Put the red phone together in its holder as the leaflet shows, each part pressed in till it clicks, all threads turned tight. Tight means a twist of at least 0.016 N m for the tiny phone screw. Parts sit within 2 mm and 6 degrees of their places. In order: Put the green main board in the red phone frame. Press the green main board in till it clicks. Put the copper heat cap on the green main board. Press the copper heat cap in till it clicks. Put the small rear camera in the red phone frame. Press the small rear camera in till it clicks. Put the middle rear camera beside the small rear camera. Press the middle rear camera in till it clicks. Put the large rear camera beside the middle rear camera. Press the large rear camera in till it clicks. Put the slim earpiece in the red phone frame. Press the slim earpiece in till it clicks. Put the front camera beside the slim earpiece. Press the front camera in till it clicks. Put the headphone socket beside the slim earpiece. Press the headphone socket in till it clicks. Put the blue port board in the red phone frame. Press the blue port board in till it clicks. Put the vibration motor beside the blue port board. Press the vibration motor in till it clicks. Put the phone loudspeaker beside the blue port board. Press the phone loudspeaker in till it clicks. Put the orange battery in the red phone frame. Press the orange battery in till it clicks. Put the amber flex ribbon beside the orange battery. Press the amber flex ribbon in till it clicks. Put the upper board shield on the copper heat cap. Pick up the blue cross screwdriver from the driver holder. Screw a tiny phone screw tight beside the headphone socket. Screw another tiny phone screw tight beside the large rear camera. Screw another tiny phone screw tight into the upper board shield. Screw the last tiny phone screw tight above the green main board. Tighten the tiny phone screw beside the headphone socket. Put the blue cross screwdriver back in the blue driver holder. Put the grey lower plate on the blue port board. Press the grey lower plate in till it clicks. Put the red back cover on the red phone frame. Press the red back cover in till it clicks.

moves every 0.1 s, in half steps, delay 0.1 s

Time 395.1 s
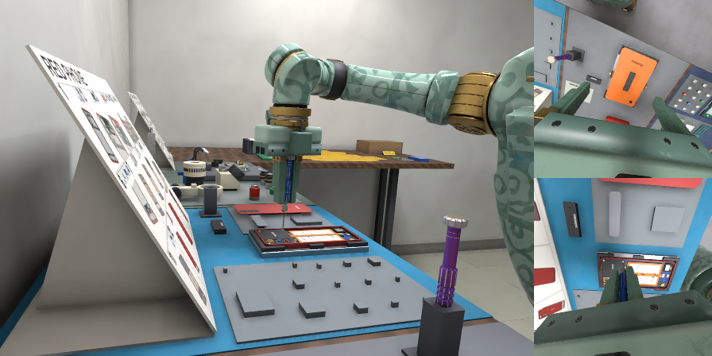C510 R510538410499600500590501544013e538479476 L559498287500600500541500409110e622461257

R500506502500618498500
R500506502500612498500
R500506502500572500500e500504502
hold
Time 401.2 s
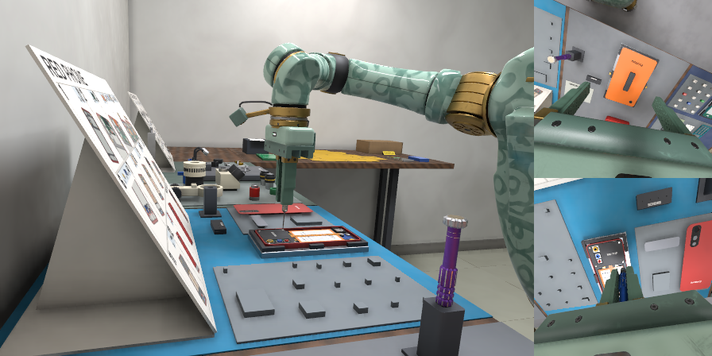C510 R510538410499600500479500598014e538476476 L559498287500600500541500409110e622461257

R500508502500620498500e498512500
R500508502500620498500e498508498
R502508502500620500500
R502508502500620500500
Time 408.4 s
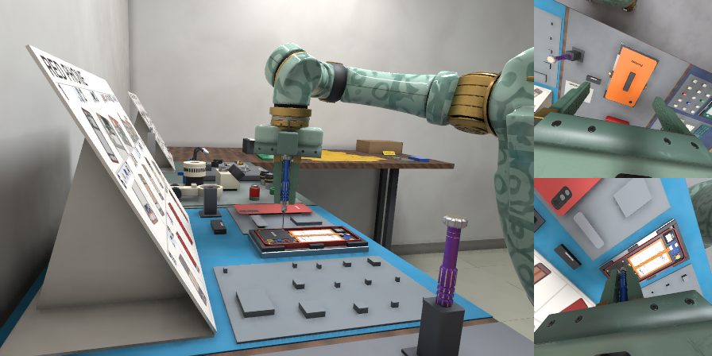C510 R510538410499600500598501481014e537481476 L559498287500600500541500409110e622461257

hold
R500512502502506498500
hold
hold
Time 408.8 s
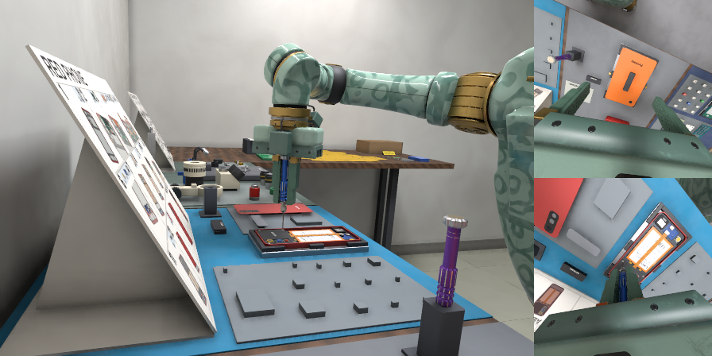C510 R510539410499600500592501461013e537482476 L559498287500600500541500409110e622461257

R500502502
R500494502500494500500
R500492502500454500500
R502492502500410500500
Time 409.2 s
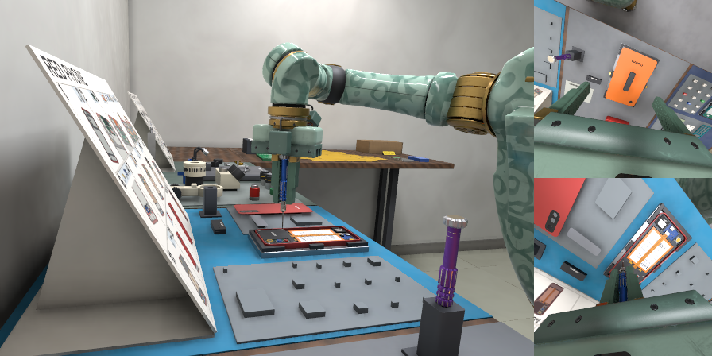C510 R510538410500600500594500467013e537482476 L558499287500600500541500409110e622461257

R500496500500390500500e502480498
R498498498500388500500
R496498499500388500500
R494498499500386500500
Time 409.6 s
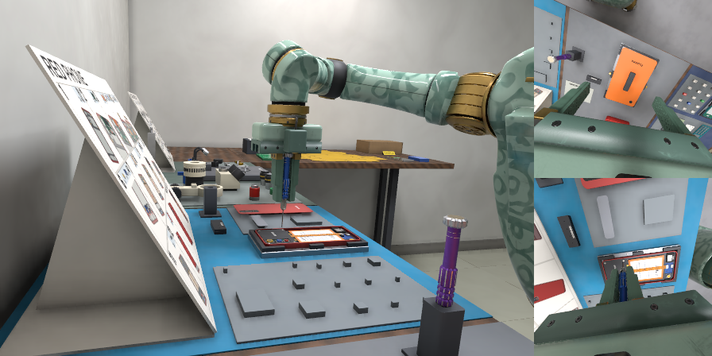C510 R509537410500600500589500545013e537478476 L558498287500600500541500409110e622461257

R492498499500386500500
R492498499500386500500
R491498497500386500500
R490498498498386500500e499484492
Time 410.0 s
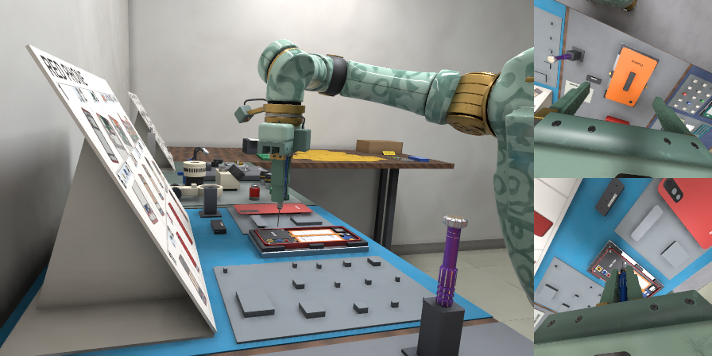C510 R508537410500600501525499597013e537477475 L559498287500600500541500409110e622461257

R488500498498388500500
R490500498500388500500
R490498498500386500500
R488498498500386500500
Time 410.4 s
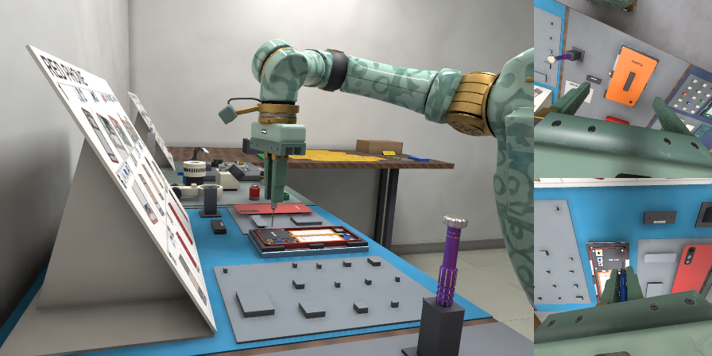C510 R505537409500600500444500583013e537474473 L559498287500600500541500409110e622461257

R488500498500386500500
R490500498498386500500
R491500497498386500500e499486492
R490500498500386500500
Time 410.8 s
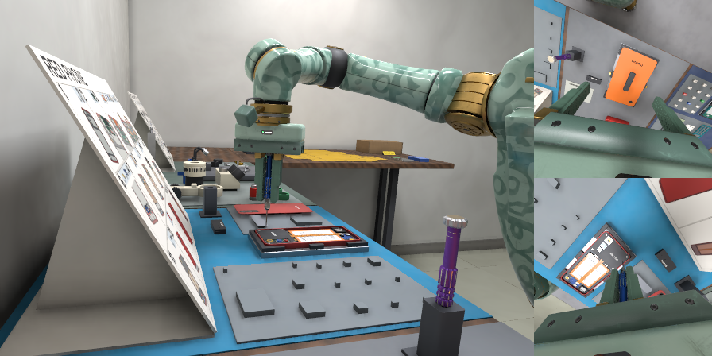C510 R502537409500600500401500512013e536473471 L558499287500600500541500409110e622461257

R491500497500386500500
R491500497500386500500
R493500497500388500500
R495500497500388500500
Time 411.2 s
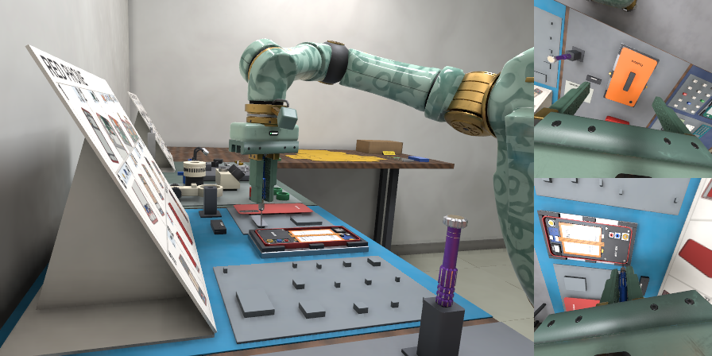C510 R500538408500600500425500433013e536470469 L558499287500600500541500409110e622461257

R498500498500386500500
R498500498500392500500
R500500500500434500500
R502498500500476500500
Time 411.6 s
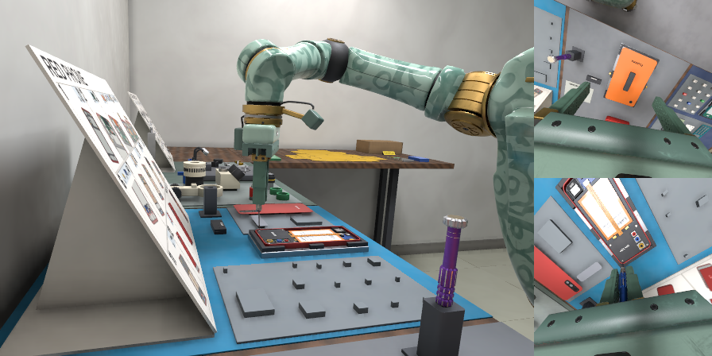C510 R499538407500600500494500400013e535469468 L558499287500600500541500409110e622461257

hold
hold
R500500502
hold
R500502502
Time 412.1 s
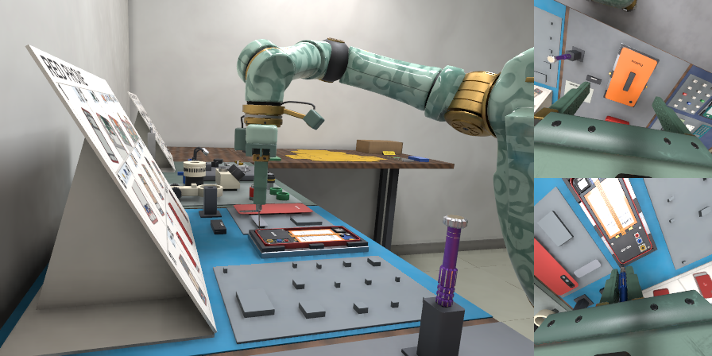C510 R499538407500600500499500400013e535469468 L558499287500600500541500409110e622461257

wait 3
R502500500
hold
hold
R502502500
hold
hold
R500502502500548500500e500498500
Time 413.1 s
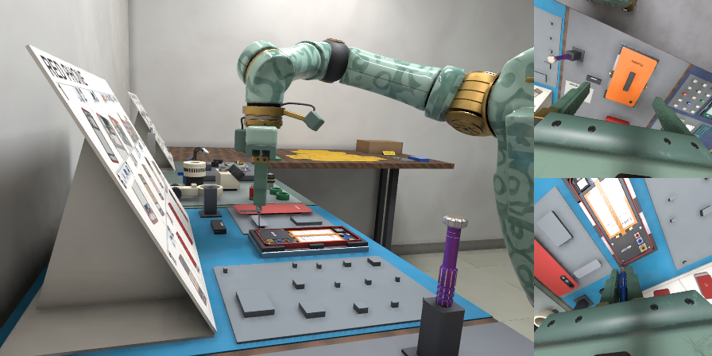C510 R499539407500600500498500400013e535469468 L559498287500600500541500409110e622461257

R500504502500596500500
R502506502500614500500
R503508504500616500500
R503510504500616500500
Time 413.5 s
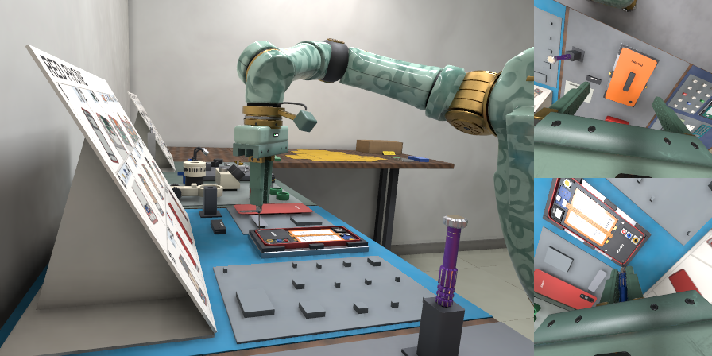C510 R499539408500600500446500416013e535470468 L559498287500600500541500409110e622461257

R502510502500618500500
R502512502500618500500e498506500
R502512502500618500500e501508506
R502512502500618500500e499516506
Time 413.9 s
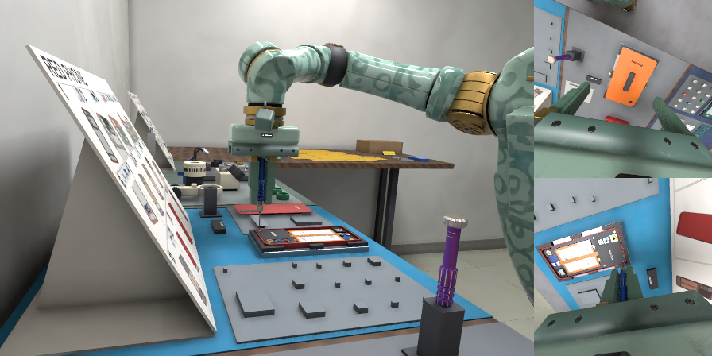C510 R500539408499600500401499486013e535471469 L559498287500600500541500409110e622461257

R502512502500618498500e499516506
R502512502500618498500e499514504
R502512502500618500500e499514504
R502512502500618500500e498512502
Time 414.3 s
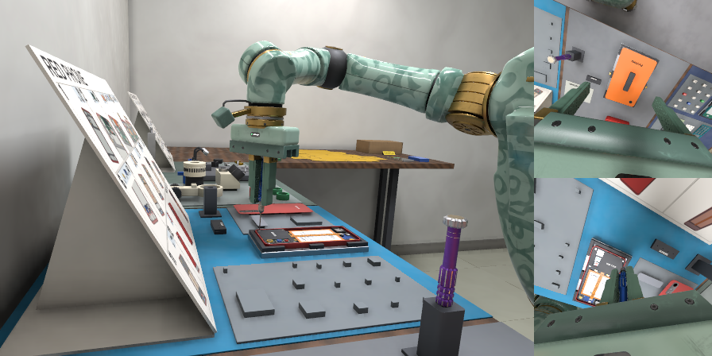C510 R500539408500600500426500567013e535474470 L559498287500600500541500409110e622461257

R500512502500618500500
R500512502500618498500
R500512502500618498500
R500512502500618500500
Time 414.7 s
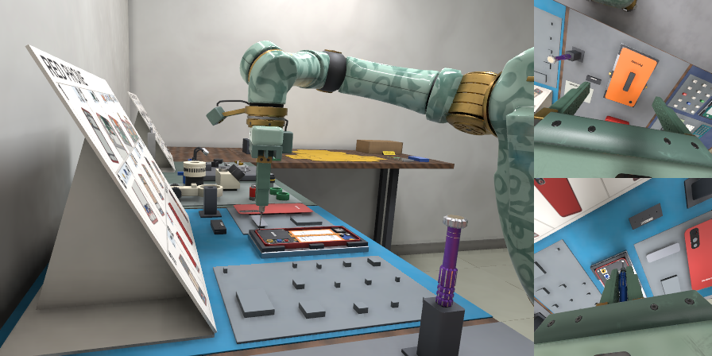C510 R500539408499600500502500600013e535476470 L559498287500600500541500409110e622461257

R500512502500618500500
R500512502500618498500
R500512502500620498500
R500512502502620498500e498508498
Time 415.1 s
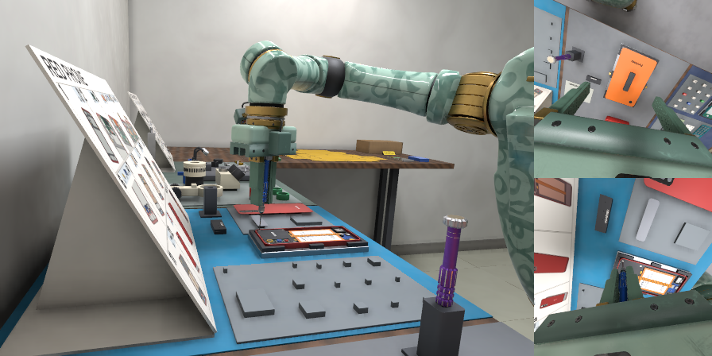C510 R500539407499600500577501563013e534479470 L559498287500600500541500409110e622461257

R500512502502618498500
R500512502500618498500
R500512502500610498500
R500512502500570498500
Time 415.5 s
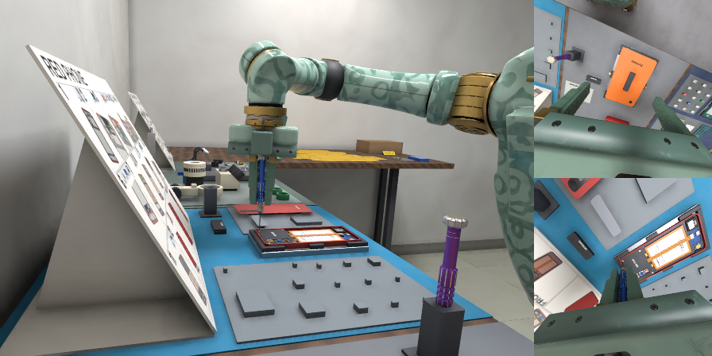C510 R499539407499600500598501482013e534480470 L559498287500600500541500409110e622461257

R500512502502528498500
hold
hold
R502496502
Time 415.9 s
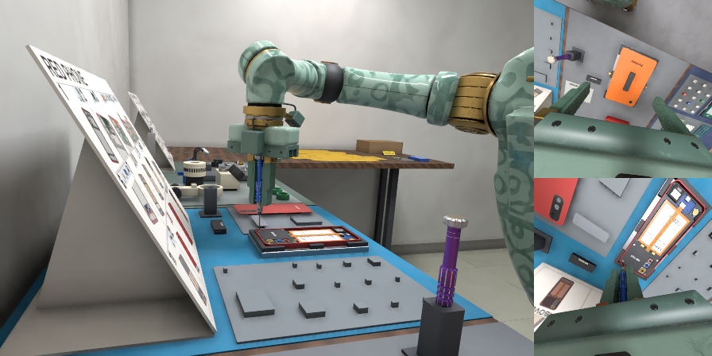C510 R499539407499600501588501453013e534481470 L559498287500600500541500409110e622461257

R501484504500496500500
R497478509500474500500
R492480513500448500500
R487484520500422500500
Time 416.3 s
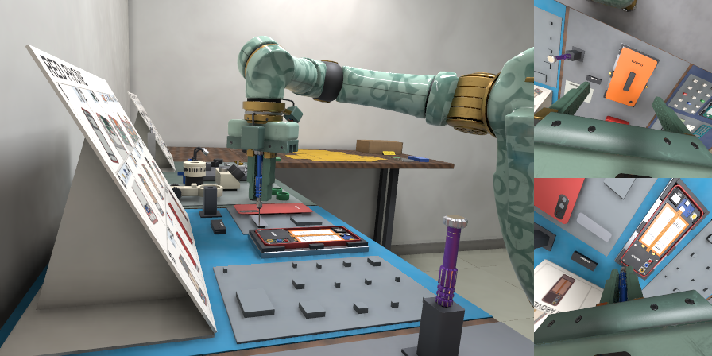C510 R499536408500600501591500460013e534480471 L558498287500600500541500409110e622461257

R483484525500404500500
R482482527500396500500
R482482529500394500500e509478509
R482484527500394500500
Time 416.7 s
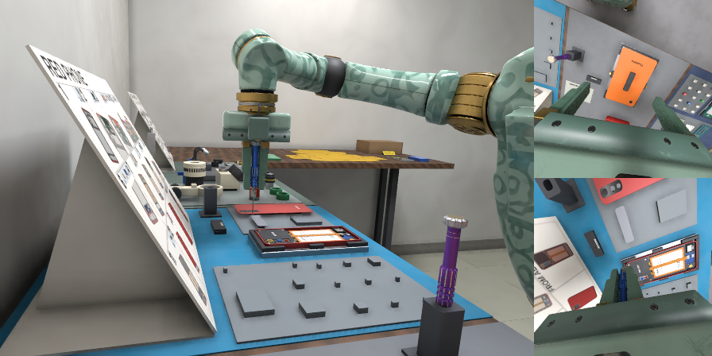C510 R496533413500600500597500525013e536477472 L559498287500600500541500409110e622461257

R482486527500394502500
R482486527500394500500
R482486529500394500500
R482488527500394500500
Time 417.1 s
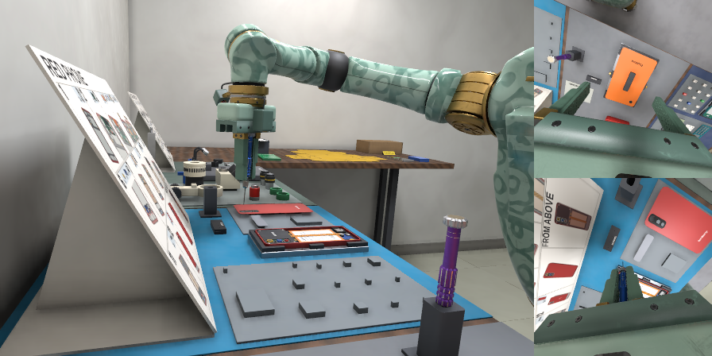C510 R492530419500600500550500586013e537474474 L559499287500600500541500409110e622461257

R482488527500394500500
R482488527500394500500
R480490529500394502500
R480490527500394502500
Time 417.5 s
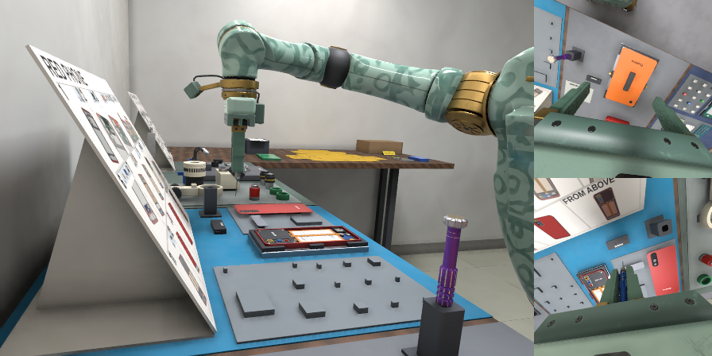C510 R488527425500600500474500597013e539472475 L558499287500600500541500409110e622461257

R482490527500394500500e506484499
R482490527500394500500
R482492527500394500500
R482494527500394500500
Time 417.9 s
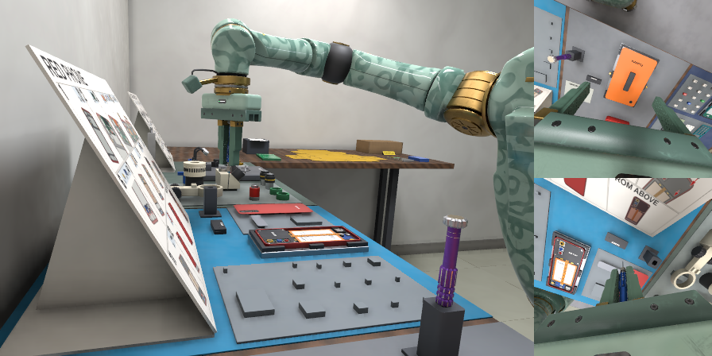C510 R483526431500600500413500550013e540469476 L558499287500600500541500409110e622461257

R480494527500394500500
R480494527500394500500
R481494525500396500500
R485496520500410502500e498504500
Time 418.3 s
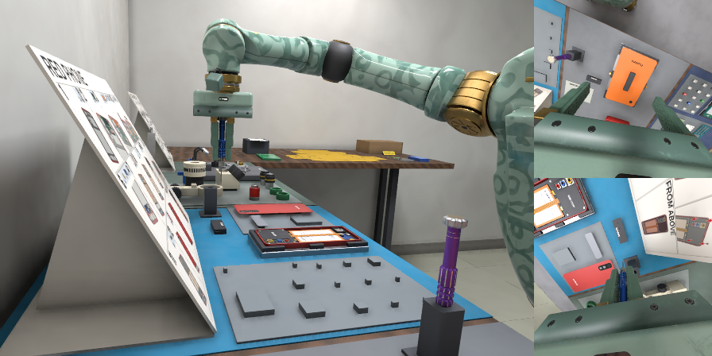C510 R479525437500600500404500473013e540469475 L558498287500600500541500409110e622461257

R487500520500432502500
R480506531502462500500
R473510538
R482506527500498500500
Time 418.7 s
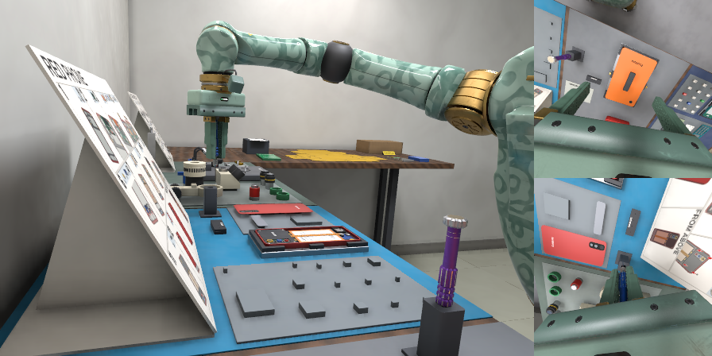C510 R475525443500600501429500429013e539469475 L559498287500600500541500409110e622461257

hold
R500498502
hold
hold
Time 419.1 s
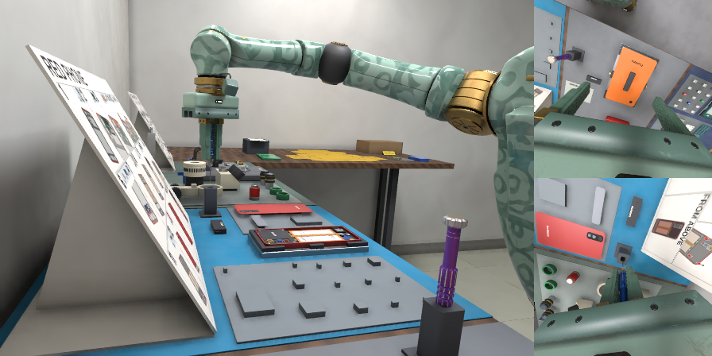C510 R473526446500600501430500429013e539470474 L559498287500600500541500409110e622461257

R502510498
R502524498
R502538500
R502546502500498500500
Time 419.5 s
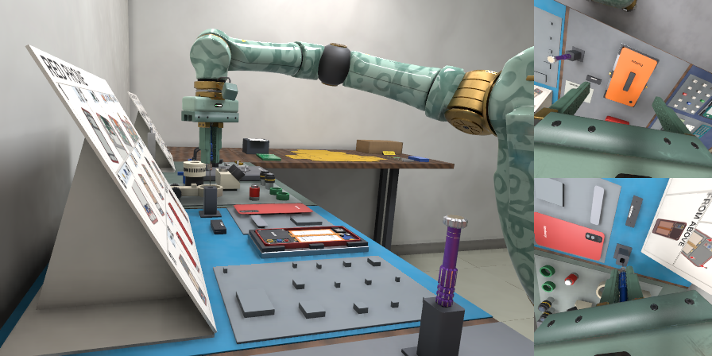C510 R472529446500600501430500429013e538471475 L559498287500600500541500409110e622461257

R502544502
R500536500
R500524500
R500522502
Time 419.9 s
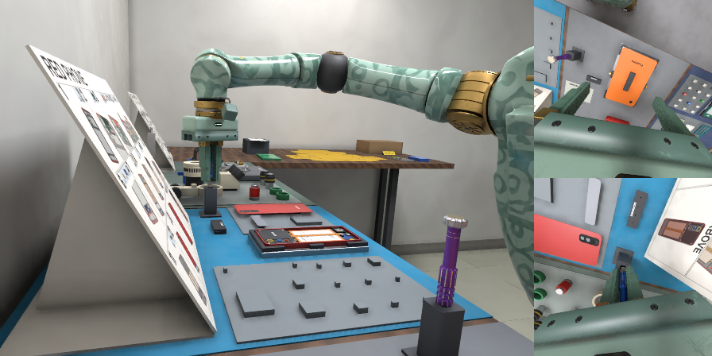C510 R473537446500600501430500428013e538475475 L559498287500600500541500409110e622461257

R498514502
R498502502500500502519
hold
R498500502
